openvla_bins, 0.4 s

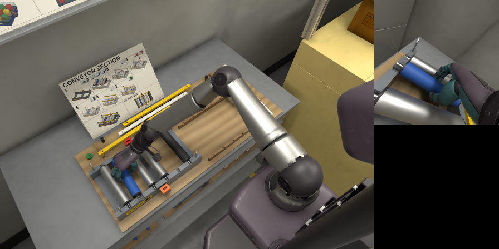R -251 209 1127, -14 68 72, -81 34 -48, 33, tips 15 24 124, 24 72 125, 6 72 125, -10 40 59, -21 40 53. Base. Camera 1130, -1 -56 -83

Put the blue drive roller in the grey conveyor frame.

129 127 129 128 128 128 49 127 123 130 128 130 129 129 130 129 128 128 128 128 128 127 128 128 128
